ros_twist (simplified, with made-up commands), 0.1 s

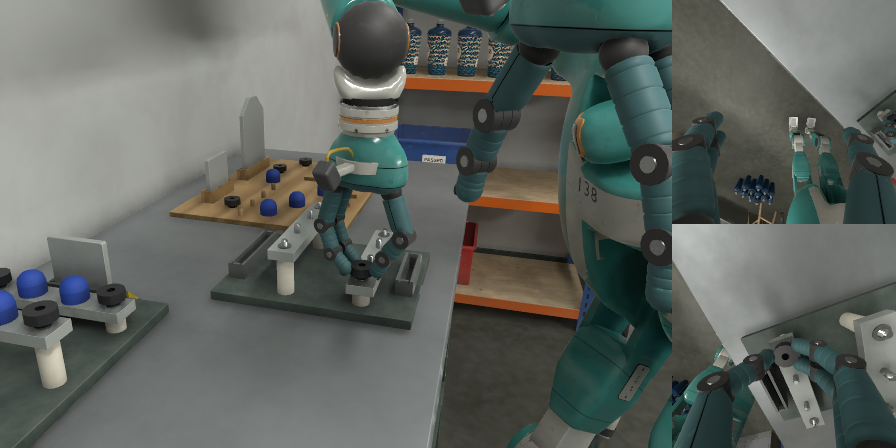R 468 -59 916, 0 0 -100, 54 -84 0, 18, tips 0 -18 145, 12 16 146, -12 17 146. L 508 232 1076, 0 0 -100, 0 -100 0, 126, tips 0 75 145, 12 -74 147, -12 -74 147. Base. Camera 736 435 1180, -40 -84 -36, -91 42 2

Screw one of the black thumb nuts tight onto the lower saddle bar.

right_twist: {linear: {x: 0.004, y: -0.001, z: 0.000}, angular: {x: -0.06, y: -0.05, z: -1.28}}
right_gripper: {position: 0.003}
right_thumb: {thumb_x: 0.000, thumb_y: 0.000, thumb_z: 0.000}
right_index: {index_x: 0.000, index_y: 0.000, index_z: 0.000}
right_middle: {middle_x: 0.000, middle_y: 0.000, middle_z: 0.000}
left_twist: {linear: {x: 0.000, y: 0.000, z: 0.000}, angular: {x: 0.00, y: 0.00, z: 0.00}}
left_gripper: {position: 0.126}
left_thumb: {thumb_x: 0.000, thumb_y: 0.000, thumb_z: 0.000}
left_index: {index_x: 0.000, index_y: 0.000, index_z: 0.000}
left_middle: {middle_x: 0.000, middle_y: 0.000, middle_z: 0.000}
cmd_vel: {linear: {x: 0.000, y: 0.000}, angular: {z: 0.00}}
